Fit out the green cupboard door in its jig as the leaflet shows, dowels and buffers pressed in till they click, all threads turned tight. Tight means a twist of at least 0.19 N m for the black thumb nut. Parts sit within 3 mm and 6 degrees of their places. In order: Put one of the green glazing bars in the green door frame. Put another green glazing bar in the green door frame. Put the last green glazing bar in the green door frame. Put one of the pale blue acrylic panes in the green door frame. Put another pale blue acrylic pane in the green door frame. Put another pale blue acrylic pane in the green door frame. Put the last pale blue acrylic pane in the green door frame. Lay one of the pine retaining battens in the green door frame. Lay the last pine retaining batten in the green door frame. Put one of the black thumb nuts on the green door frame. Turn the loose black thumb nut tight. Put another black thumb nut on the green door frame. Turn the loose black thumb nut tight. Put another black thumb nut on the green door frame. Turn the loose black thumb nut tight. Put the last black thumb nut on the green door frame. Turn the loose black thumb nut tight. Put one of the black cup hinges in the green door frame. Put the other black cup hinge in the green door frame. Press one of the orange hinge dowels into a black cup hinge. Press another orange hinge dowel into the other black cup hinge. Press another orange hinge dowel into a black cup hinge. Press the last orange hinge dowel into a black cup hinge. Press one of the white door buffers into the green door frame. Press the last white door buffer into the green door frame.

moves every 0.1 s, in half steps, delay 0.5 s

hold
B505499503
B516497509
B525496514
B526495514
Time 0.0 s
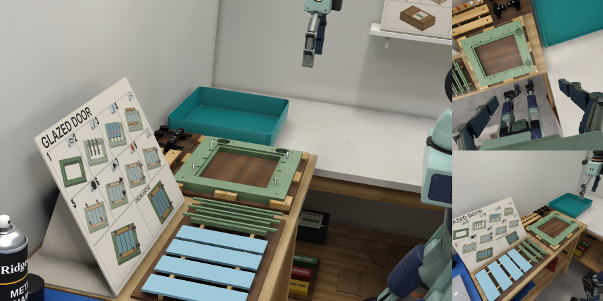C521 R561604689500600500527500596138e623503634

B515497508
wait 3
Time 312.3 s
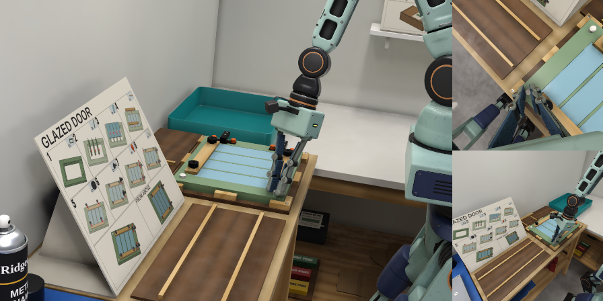C521 R542661627481596479427500568013e591514653

R500500500
hold
hold
hold
R500500500500500500510
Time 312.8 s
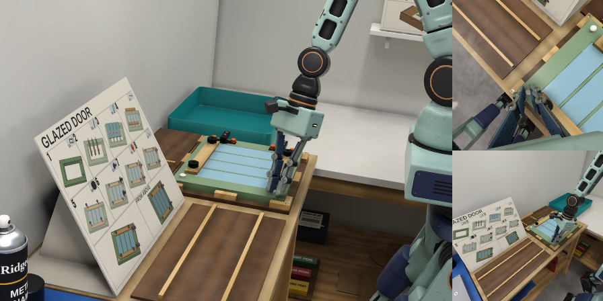C521 R542661627481596479427501568013e591514653

R500500500500500500507
hold
hold
hold
hold
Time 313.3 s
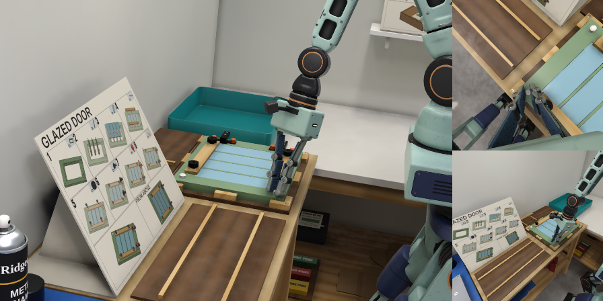C521 R542661627481596479427500568013e591514653

R500484500
R498462498500500500530
R491436491
R483416480500500500540
R477412471500500500536
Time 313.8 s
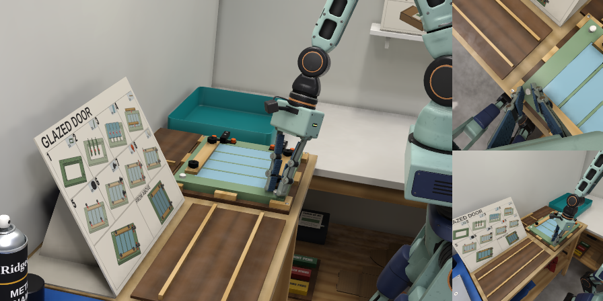C521 R542660627481596479427500568020e591514653

R473418468
R475434471
R483454480
R490474489
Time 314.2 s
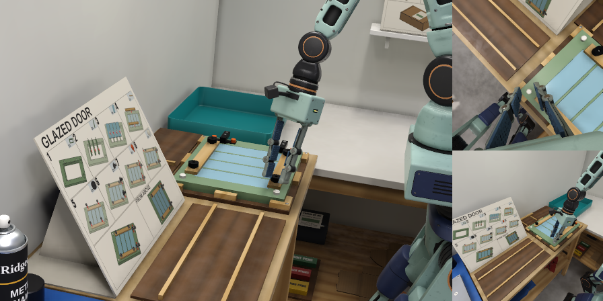C521 R541650625481596480427500568041e599509649

hold
R498500498
R498500500
hold
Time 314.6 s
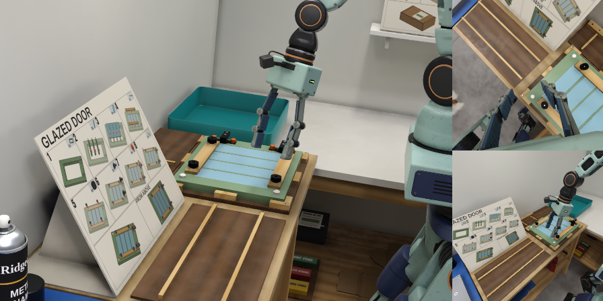C521 R536634619481596480427500568070e610504637

hold
hold
hold
hold
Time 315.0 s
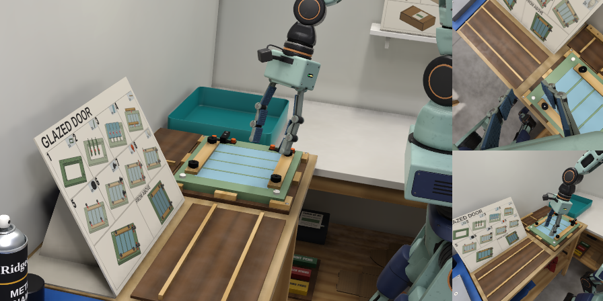C521 R535631618481596480427500568070e612503636

hold
hold
hold
hold
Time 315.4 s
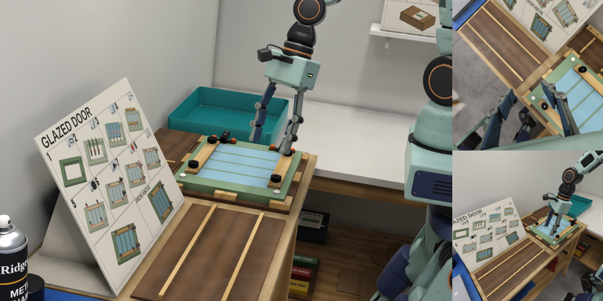C521 R535631618481596480427500568070e612503636

hold
hold
hold
hold
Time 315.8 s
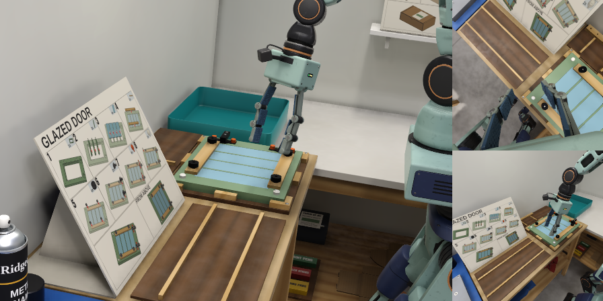C521 R535631618481596480427500568070e612503636

done
